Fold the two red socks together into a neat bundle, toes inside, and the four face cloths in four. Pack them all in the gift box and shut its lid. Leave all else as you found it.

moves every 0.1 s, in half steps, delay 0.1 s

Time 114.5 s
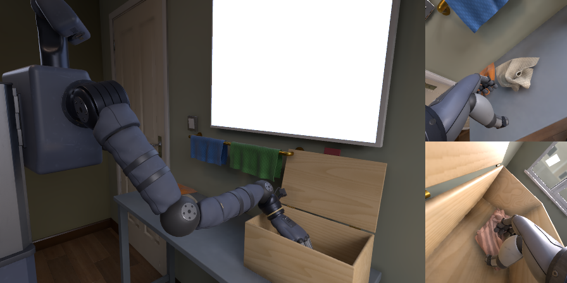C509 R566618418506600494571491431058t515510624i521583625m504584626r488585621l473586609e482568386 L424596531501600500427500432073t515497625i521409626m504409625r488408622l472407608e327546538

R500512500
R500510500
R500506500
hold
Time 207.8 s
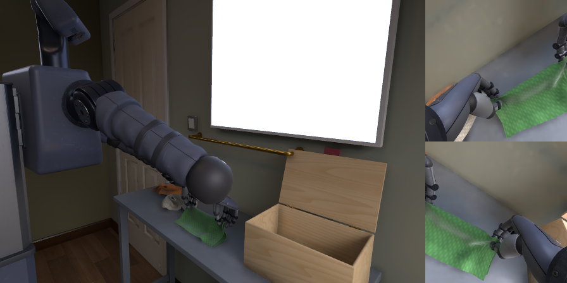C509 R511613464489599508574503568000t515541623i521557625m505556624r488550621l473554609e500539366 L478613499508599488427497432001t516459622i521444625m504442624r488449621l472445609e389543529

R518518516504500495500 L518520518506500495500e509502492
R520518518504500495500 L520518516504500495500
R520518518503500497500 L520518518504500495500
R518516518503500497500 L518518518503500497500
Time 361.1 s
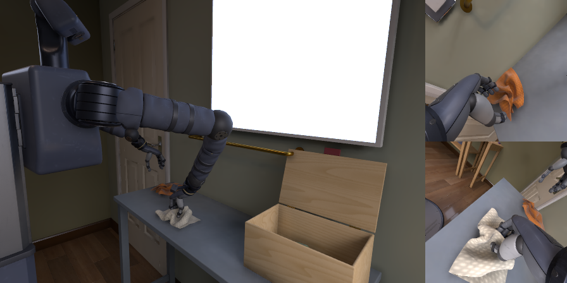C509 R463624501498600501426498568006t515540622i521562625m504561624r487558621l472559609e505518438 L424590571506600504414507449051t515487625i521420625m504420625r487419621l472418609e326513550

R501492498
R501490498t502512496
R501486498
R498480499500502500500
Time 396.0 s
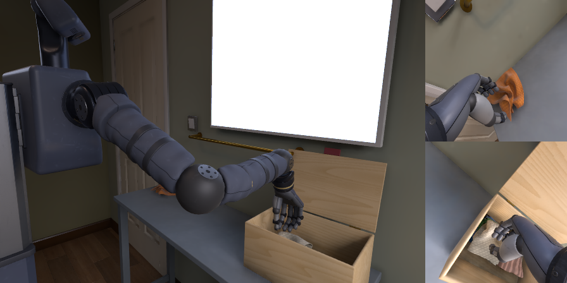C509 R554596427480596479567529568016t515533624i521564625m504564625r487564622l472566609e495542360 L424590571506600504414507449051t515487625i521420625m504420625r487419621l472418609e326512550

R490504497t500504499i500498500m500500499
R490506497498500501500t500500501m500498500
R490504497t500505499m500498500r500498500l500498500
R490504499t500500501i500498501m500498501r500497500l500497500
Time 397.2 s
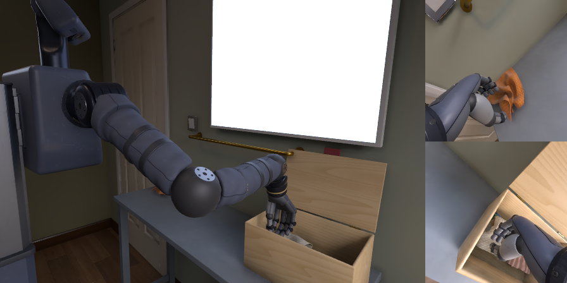C509 R548600426478595476566533567007t515537623i521558625m504560625r487559622l472561609e494543359 L424590571506600504414507449051t515487625i521420625m504420625r487419621l472418609e326512550

R496510501t502516494i499492497m500496498
R496512499t500498500i500501500m500500501
R498512499t500500501i501500500m500499500
R498510499t499494502i500502501m500502501
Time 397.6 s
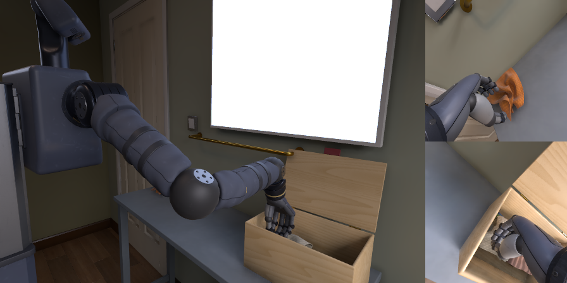C509 R547603426477595476566533567000t516543622i521557624m504558625r487559622l472561609e493544359 L424590571506600504414507449051t515487625i521420625m504420625r487419621l472418609e326512550

R499510502t500502500i500498500m500499500
R499512502t499493502i500502502m500500501
R500510500i500501501
R498510499
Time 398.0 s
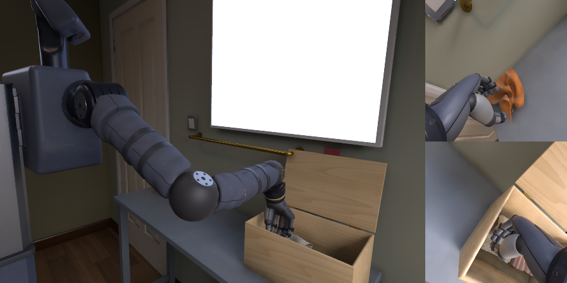C509 R547605426478595476566533567004t515539623i521558625m504558625r487559622l472561609e493545359 L424590571506600504414507449051t515487625i521420625m504420625r487419621l472418609e326512550

R498512499
R498512499
R500510500
hold
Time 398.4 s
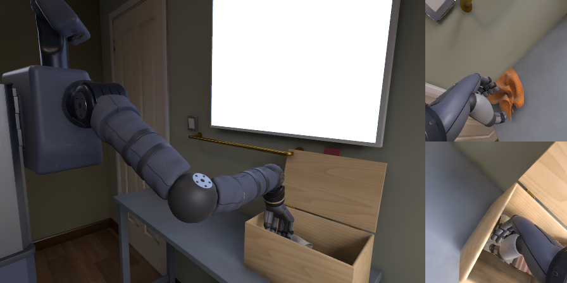C509 R547608426477595476566533567008t515535624i521558625m504559626r487559622l472561609e492546359 L424590571506600504414507449051t515487625i521420625m504420625r487419621l472418609e326512550

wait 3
R499500502
R503502503
R507504506502500499500
R507504506
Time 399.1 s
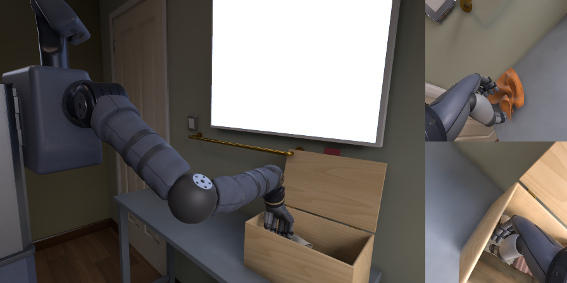C509 R547608426478595476566533567008t515535624i521558625m504559626r487559622l472561609e492547360 L424590571506600504414507449051t515487625i521420625m504420625r487419621l472418609e326512550

R507502506503500497500
R506502508503500497500
R506504508503500497500
R508502507503500497500
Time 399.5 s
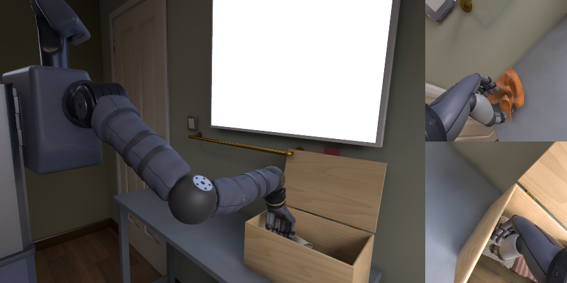C509 R549609428479595478567530568008t515535624i521558625m504558626r487559622l472561609e492548361 L424590571506600504414507449051t515487625i521420625m504420625r487419621l472418609e326512550

R508500507503500497500
R507500506505500497500
R507500506505500497500
R508500507503500497500
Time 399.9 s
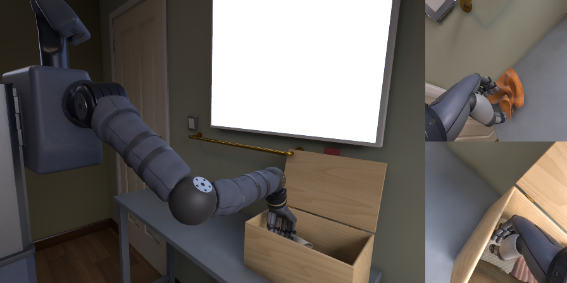C509 R551609430482597482567526569008t515535624i521558625m504558626r487559622l472561609e492549362 L424590571506600504414507449051t515487625i521420625m504420625r487419621l472418609e326512550

R508498507504500495500
R507498506504500495500
R507498506503500497500
R507498506505500497500
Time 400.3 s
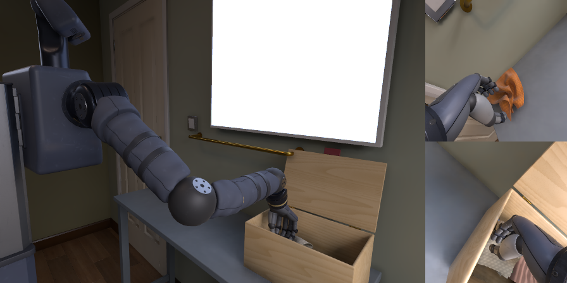C509 R553609431485597484568522570008t515535624i521558625m504558626r487559622l472561609e492549362 L424590571506600504414507449051t515487625i521420625m504420625r487419621l472418609e326512550

R505498504503500497500
hold
R501500502
hold
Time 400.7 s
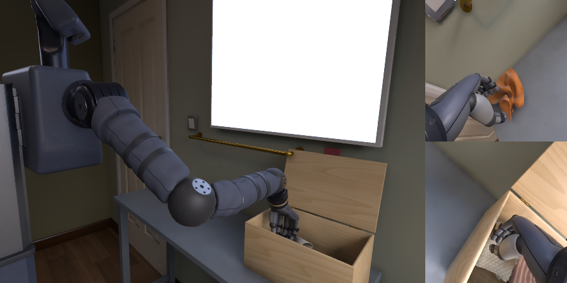C509 R554609432486598486569520570008t515535624i521558625m504558626r487559622l472561609e491550363 L424590571506600504414507449051t515487625i521420625m504420625r487419621l472418609e326512550

R500500500
hold
R502498501502500499500
R503498503505500497500
R505498504505498497500
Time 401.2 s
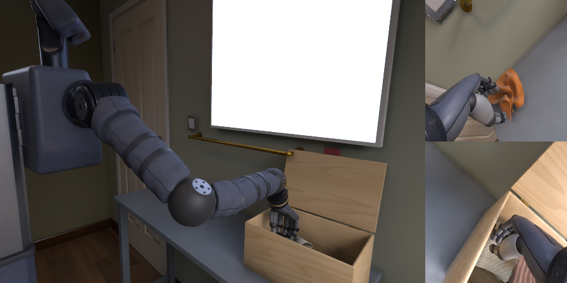C509 R554609432487598486569519570008t515535624i521558625m504558626r487559622l472561609e491550363 L424590571506600504414507449051t515487625i521420625m504420625r487419621l472418609e326512550

R507500504504498495500
R508498507504500495500
R508498507506500495500
R509498505506500495500
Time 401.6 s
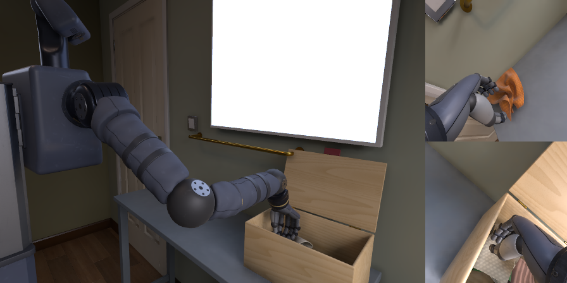C509 R556609434490599490569514571008t515535624i521558625m504559626r487559622l472561609e491550363 L424590571506600504414507449051t515487625i521420625m504420625r487419621l472418609e326512550

R507498504506500495500
R507496504
R505496504503500497500
hold
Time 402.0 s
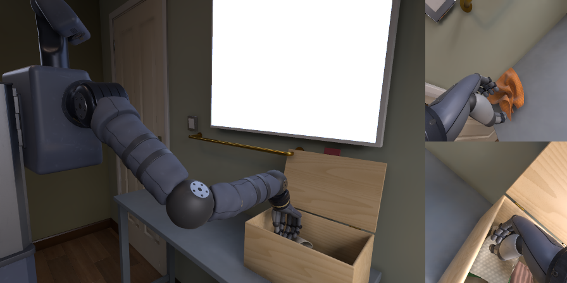C509 R558608435493600493569510572008t515535624i521558625m504559626r487559622l472561609e491551363 L424590571506600504414507449051t515487625i521420625m504420625r487419621l472418609e326512550

hold
R500498500
R500488500499502502500
R501478498498502501500
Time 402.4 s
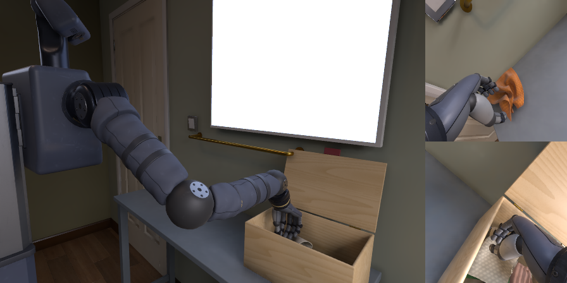C509 R558607435494600494569509572008t515535624i521558625m504559626r487559622l472561609e490551363 L424590571506600504414507449051t515487625i521420625m504420625r487419621l472418609e326512550

R501472496497500503500
R500468494494500505500
R500468485494500507500
R501470475493500508500
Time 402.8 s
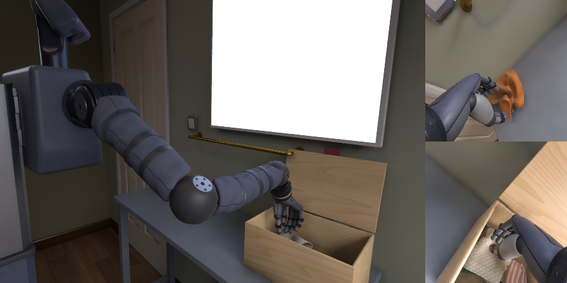C509 R558601434491599491569513571008t515535624i521558625m504559626r487559622l472561609e492548362 L424590571506600504414507449051t515487625i521420625m504420625r487419621l472418609e326512550

R504476466491500510500
R504482459489500509500
R502490459491500510500
R501498461491500508500
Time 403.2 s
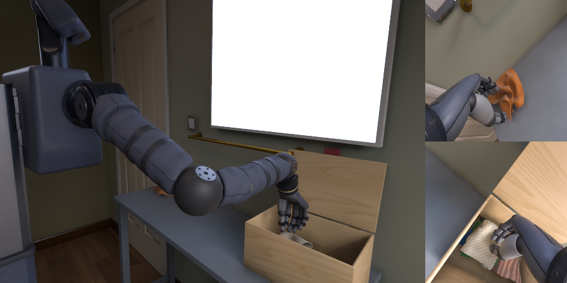C509 R559596426484597484568522570008t515535624i521558625m504559626r487559622l472561609e495543360 L424590571506600504414507449051t515487625i521420625m504420625r487419621l472418609e326512550

R500506465491500508500
R499510466491500508500
R500512471494500507500
R501512475494500505500
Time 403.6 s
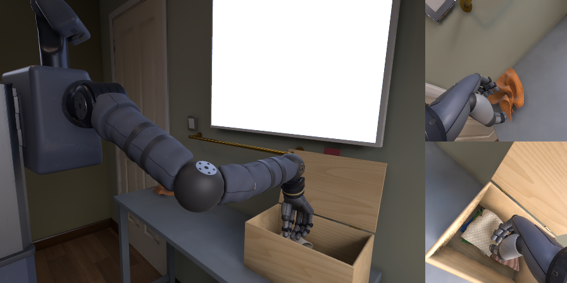C509 R558597418478595479567530568008t515535624i521558625m504559626r487559622l472561609e495540358 L424590571506600504414507449051t515487625i521420625m504420625r487419621l472418609e326512550

hold
hold
R500500500
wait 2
R499504498
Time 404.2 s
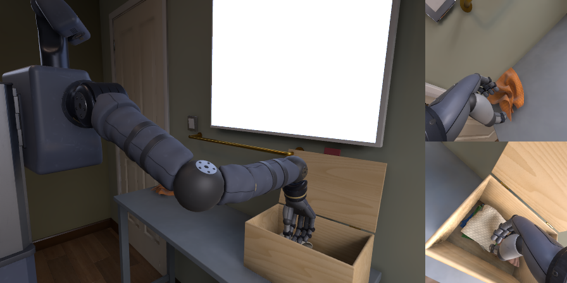C509 R559599415477595477566533567008t515535624i521558625m504559626r487559622l472561609e495539357 L424590571506600504414507449051t515487625i521420625m504420625r487419621l472418609e326512550

R497508497
R496510499
R496512499
R499512498
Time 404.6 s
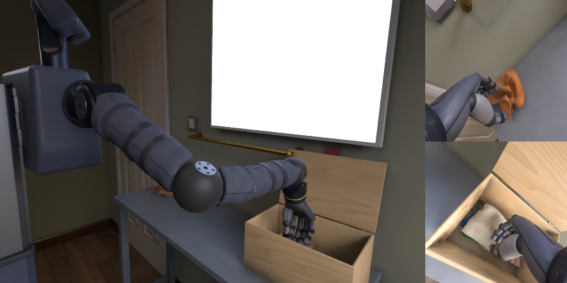C509 R558600415477595477566533567008t515535624i521558625m504559626r487559622l472561609e495540357 L424590571506600504414507449051t515487625i521420625m504420625r487419621l472418609e326512550

R499512498500498500500
R498510499
R499510502
R499510502
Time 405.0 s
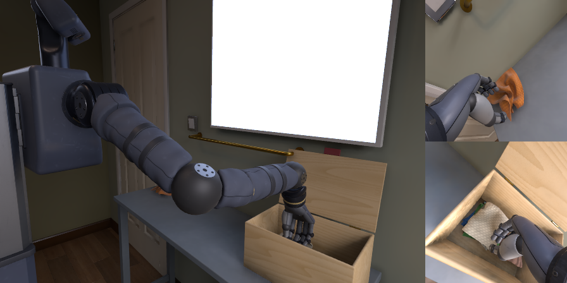C509 R558603415477595477566533568008t515535624i521558625m504559626r487559622l472561609e494541357 L424590571506600504414507449051t515487625i521420625m504420625r487419621l472418609e326512550

R500512500
R502510501501500498500
R505506504503500497500
R507506504
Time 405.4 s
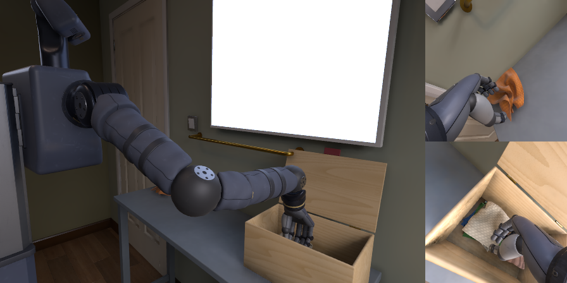C509 R558605415478595477566532568008t515535624i521558625m504559626r487559622l472561609e494542358 L424590571506600504414507449051t515487625i521420625m504420625r487419621l472418609e326512550

R507506506503500497500
R506506508503500497500
R505506506503500497500
R507502506503500497500
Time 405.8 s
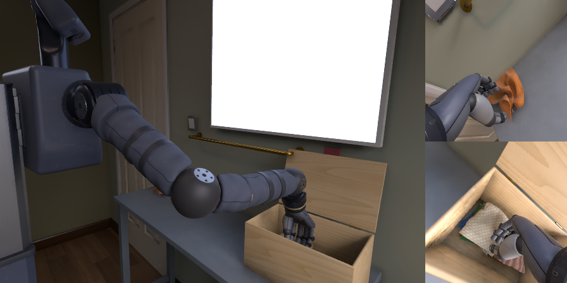C509 R559607416480596479566529569008t515535624i521558625m504558626r487559622l472561609e494544359 L424590571506600504414507449051t515487625i521420625m504420625r487419621l472418609e326512550

R508500507503500497500
R508500507503500497500
R507500506503500497500
R506500508503500497500
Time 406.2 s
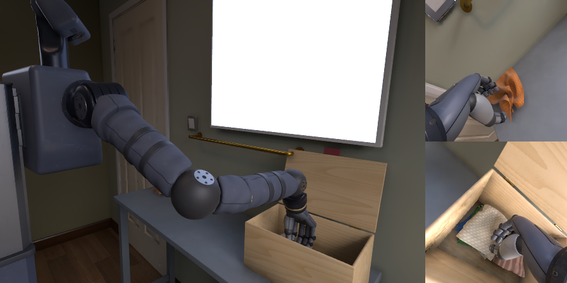C509 R561607418482597481567526569008t515535624i521558625m504558626r487559622l472561609e493545360 L424590571506600504414507449051t515487625i521420625m504420625r487419621l472418609e326512550

R508500509503500497500
R508500507503500497500
R507498506503500497500
R507498506505500497500
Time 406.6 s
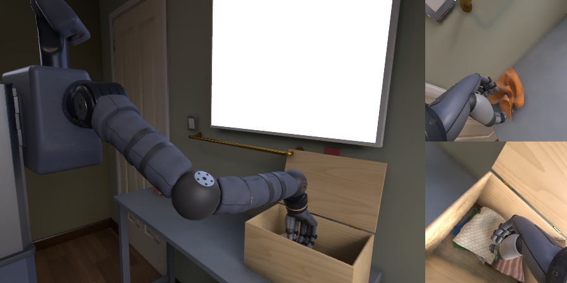C509 R563607420484597484568523570008t515535624i521558625m504558626r487559622l472561609e494545361 L424590571506600504414507449051t515487625i521420625m504420625r487419621l472418609e326512550

R508498509505500497500
R507498506503500497500
hold
hold
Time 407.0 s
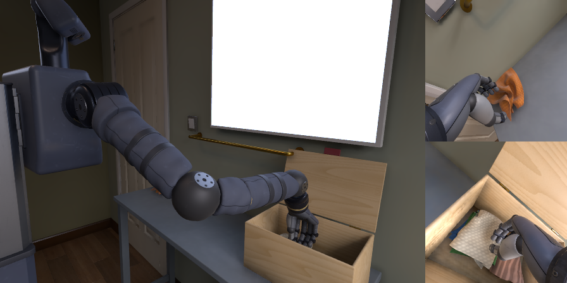C509 R565607421486598486568519571008t515535624i521558625m504558626r487559622l472561609e494546362 L424590571506600504414507449051t515487625i521420625m504420625r487419621l472418609e326512550

R500500500
hold
R500496500 L502500501t500499500i500501500m500501500r500501500l500501500
R498486499 L506504500500502500500
R497476497i500501500r500501500l500501500 L510506501500504500500t500498500r500503500l500502500
R497470497500502500500 L513508500500504500500t501492499i500504499m500502499
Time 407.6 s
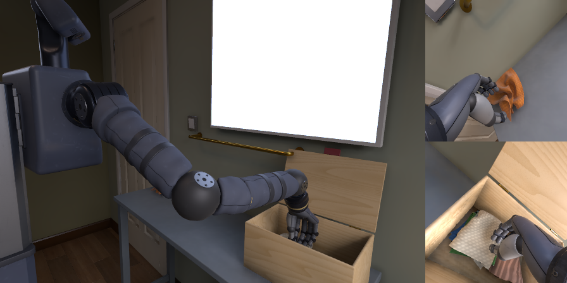C509 R565606421487598486568519571008t515535624i521558625m504558626r487559622l472561609e494546361 L424590571506600504414507449050t515486625i521421625m504421625r487420622l472418609e326513550

R496466499t500499500i500501500m500501500 L515508500500504500500t500499500i500501500m500501500r500504500l501503500
R494464498i500501500 L516508501500504500500t500494499i500503500m500503500
R494460498t500497500i500503500m500503500r500502500l500502500 L518510501501506498500t499500500i500501500m500501500
R491456502i500502500 L518512501501506498500t500498500i500501500r500503500l500503500
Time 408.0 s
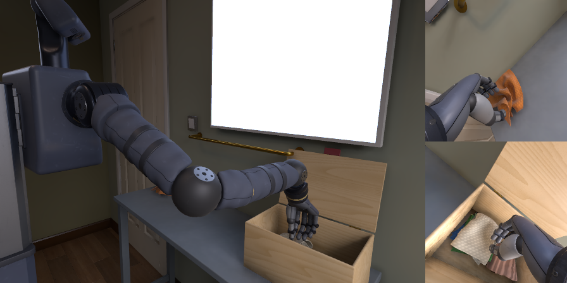C509 R564598421487598487569519570009t515534624i521559625m504559626r487560622l472562609e494542358 L428592571506600503412507452044t515482624i521423625m504422625r487424622l473421609e330513550

R487450502501500498500t500495500i500505500m500505500r500505500l501505500 L520512502500506500500t501493500i500504500m500502500r500505500l500505500
R482448503503500497500 L521512500500506500500t500496500i500504500m500505500
R481450507505500497500t501495500i500506500m500505500r500506500l500506500 L521514500500506500500t500496500i500504500r500505500l500505500
R480458513505500497500t501496500m500504500 L521516498500506500500i500504500m500505500
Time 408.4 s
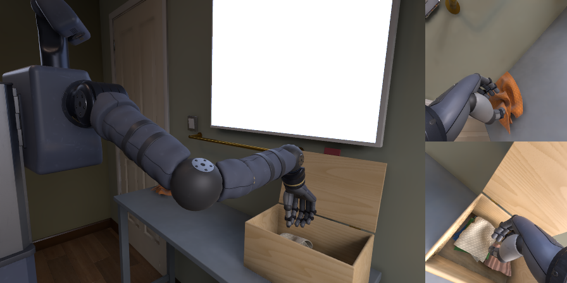C509 R561588421488599488569517570019t514530624i521564625m504564626r487564622l473566609e494537354 L432595572506600503410507456035t515476624i521427625m504425625r487428622l473426609e335515551

R478466518504500495500t500495500i500505500m500505500r500505500l500505500 L523516500500506500500t500497500i500504500m500505500r500505500l500505500
R474476526506500495500t500496500m500504500r500504500l500504500 L523518500500506500500t500497500i500504500r500503500
R470480533506500495500t500495500i500505500m500505500r500505500l500505500 L525518499500506500500t500496500i500504500m500505500r500505500l500505500
R463484539506500493500t500496500 L526518497500506500500t500496500i500504500m500505500r500503500
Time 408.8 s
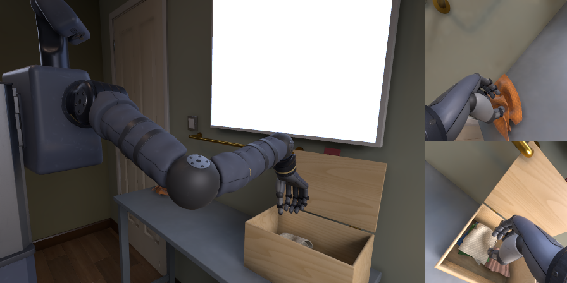C509 R556580426492599492570512571029t515525624i521569625m504569626r487570622l472572609e493536351 L437598571506600502408507461027t515474624i521432625m504432625r487433622l473431609e341516551

R460488544506500493500t500495500i500505500m500504500r500504500l500504500 L526518497500508500500t500496500i500504500m500505500r500504500l500505500
R457492548506500495500i500503500e499508504 L523520499502508501500t500496500i500504500m500505500r500503500l500503500
R459494548506498495500t500496500i500503500m500503500r500503500l500503500e502508507 L523518500502506501500t500496500i500504500m500505500r500504500l500504500
R462498545506500495500e501512511 L521520500499506502500t500496500i500504500
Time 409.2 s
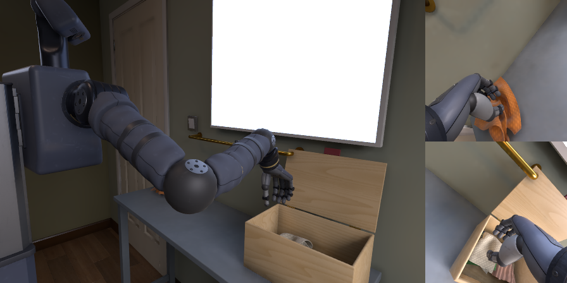C509 R548577435497600496570505571040t515520624i521575625m504574626r487575622l472577610e492538352 L443603571506600502406507466017t515469624i521436625m504438625r487438622l472436609e348518551

R465500542505500497500t500497500i500502500m500503500r500503500l500503500 L519520499t500496500i500504500m500503500r500503500l500503500
R465502540505500497500i500502500 L516520501500504500500t500498500i500501500m500501500
R465506540t500498500i500502500m500503500r500503500l500503500 L514522502500506500500t500493498i500503499m500502499r500503500l500502500e530504496
R467508540502500499500i500502500 L510522501t500499500i500501500m501500500r500502500
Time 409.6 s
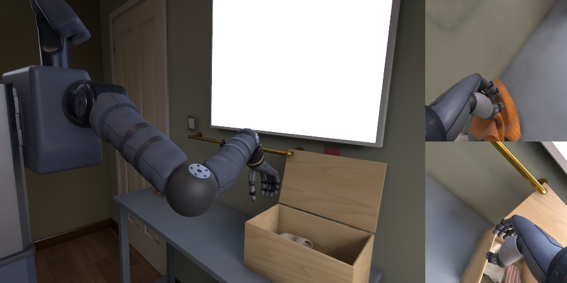C509 R540577445500600499570501571045t515516624i521577625m504577626r487578622l472580610e492541354 L447607571505600502405506469009t516465624i521441625m504442625r487441622l472440609e354520551

R470508539503500497500t500498500i500502500 L510520503500502500500t500496499i500503500m500501500r500502500l500502500
R470510537 L508522502499504502500t499502501i500500501
R471510533502502499500m500501500r500501500l500501500 L505522504t500498500i500504500m500504500r500505500l500505500
R474512532i500501500 L504522501t500498501i500505500m500504500r500505500l500505500
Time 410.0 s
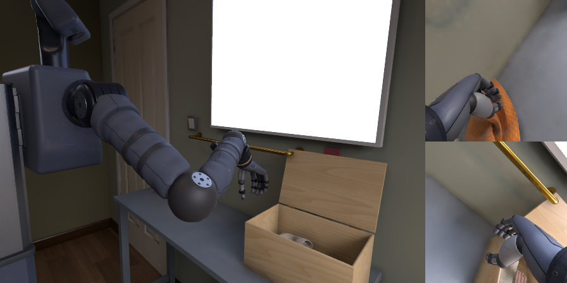C509 R533579454502600501570498571049t515515624i521579625m504579626r487579622l472581610e492546360 L449612571505600501404505473004t515462624i521443625m504443625r487444622l472442609e359521550

R476512531t500499500 L504520501500502500500t500497500i500506500m500505500
R479512527501500498500 L504518501t500497500i500504500m500504500r500502500
R480512525 L504516501499502502500i500502499m500501500
R481512522 L502516501t501491497i499505498m500502499
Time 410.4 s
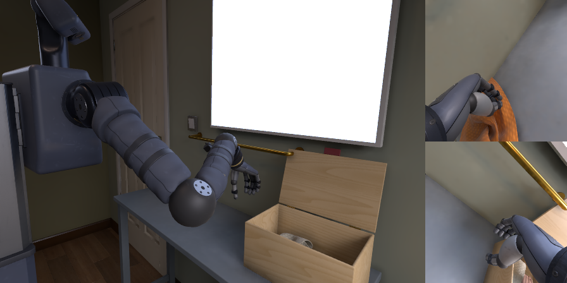C509 R528582460502600502571497570051t515514624i521580625m504580626r487580622l472582610e491551365 L450617572504600501404504474000t515460624i521448626m504448625r487449622l472446609e361525548

R487510517 L499512502t501484494i499509496m500503498
R493504508 Lt502482493i499510496m500504498
Lt501493498i500506498m500501500
Lt501499500i500503499m500499500
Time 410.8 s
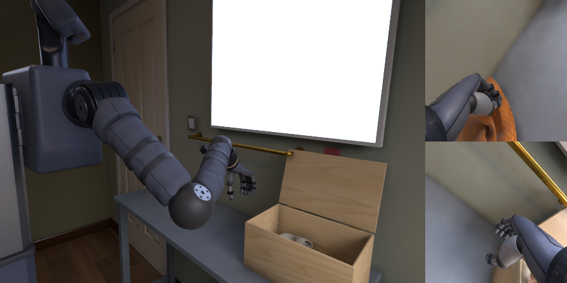C509 R525584464503600502571497570051t514514624i521580625m504580626r487580622l472582610e491554369 L450619572503600501403503474000t514456623i521448625m504449624r487449622l472447609e362527547

Lt501500499i500503499
R500500500 L500502500
L500506500
L500510500
L502510499
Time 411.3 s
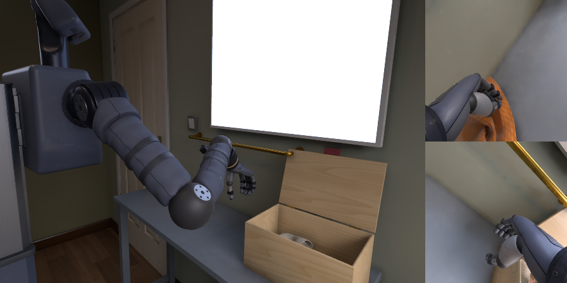C509 R525584464503600502571497570051t515514624i521580625m504580626r487580622l472582610e491554369 L450620572503600501403503474000t515458623i521448625m504448624r487449622l472447609e362528547

L502510499t501496499i499503499m500501500r500504500l500503500
L500510500t502488496i499508497m500503499l500505500
L498512499t503481493i499511495m501505498
L500508500l501502500
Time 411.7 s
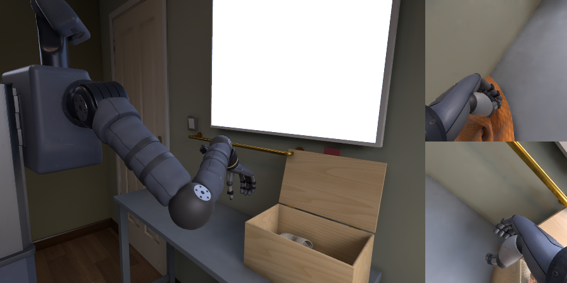C509 R525584464503600502571497570051t514514624i521580625m504580626r487580622l472582610e491554369 L451622572503600501403504474000t515457623i521448625m504449624r487452622l472449609e363530546

hold
hold
hold
L500500500
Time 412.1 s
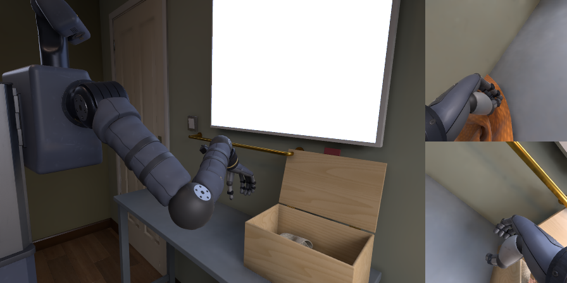C509 R525584464503600502571497570051t514514624i521580625m504580626r487580622l472582610e491554369 L451623572503600501403503474000t515454623i522448625m505449624r487453622l473451609e364531546

L502502494
L504502487
L506502481502502501500
L507502477
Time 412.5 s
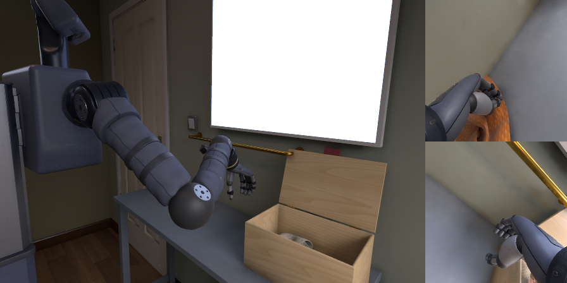C509 R525584464503600502571497570051t514514624i521580625m504580626r487580622l472582610e491554369 L451624570503600501403504474000t515454623i522448625m505449624r487453622l473451609e364530546

L507502475
L508502473
L508504471
L509506469
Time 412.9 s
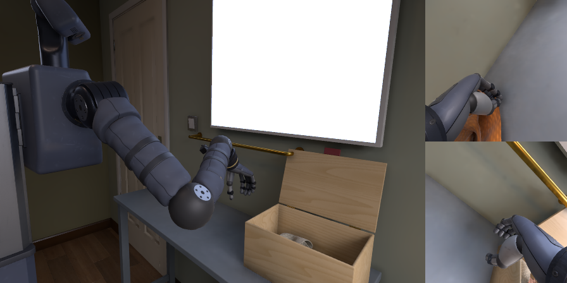C509 R525584464503600502571497570051t514514624i521580625m504580626r487580622l472582610e491554369 L453624564503600502403504475000t515454623i522448625m505449624r487453622l473451609e365529546

L511506470
L512508468i498511496
L513508464
L511508464
